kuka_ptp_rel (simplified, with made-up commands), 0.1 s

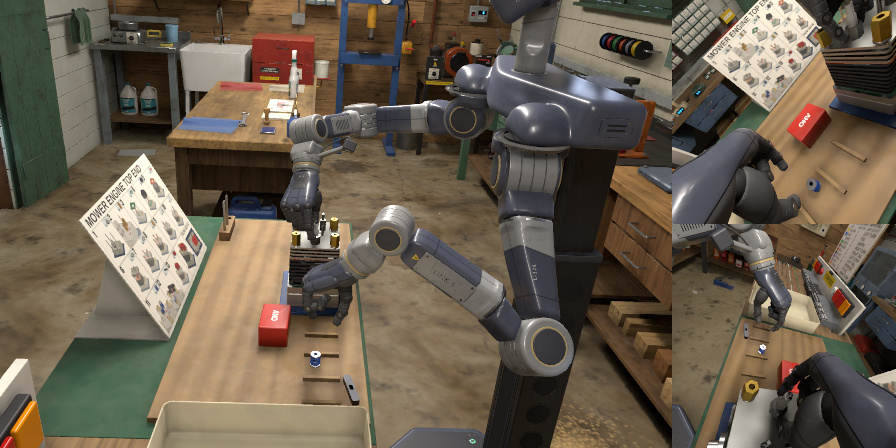R joints 29 78 -83 89 99 -63 -11, 445 24 186, -24 8 -97, 34 94 0, 11, tips 5 30 122, 18 66 125, 7 45 63, -10 42 57, -22 42 51. L joints 84 39 -77 119 49 -83 -5, 422 254 130, 0 0 -100, -93 38 0, 19, tips 14 -24 124, 15 -72 125, 6 -44 74, -10 -40 66, -21 -39 60. Torso joints 643. Base. Camera 456 1158 722, -4 -91 -41, -100 2 6

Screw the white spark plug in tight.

R: PTP_REL {A1 -0.05, A2 1.21, A3 1.49, A4 -0.20, A5 1.03, A6 -1.48, A7 0.31}
R: GRIP(17.2)
R: SET_thumb({thumb_x 1.2, thumb_y 0.8, thumb_z 0.3})
R: SET_index({index_x -1.2, index_y -1.0, index_z 0.0})
R: SET_middle({middle_x 0.0, middle_y -1.4, middle_z 0.8})
R: SET_ring({ring_x -1.0, ring_y 0.6, ring_z 3.5})
R: SET_little({little_x -1.1, little_y 0.7, little_z -1.7})
L: PTP_REL {A1 1.74, A2 -3.22, A3 -3.20, A4 -1.59, A5 -4.40, A6 2.48, A7 0.20}
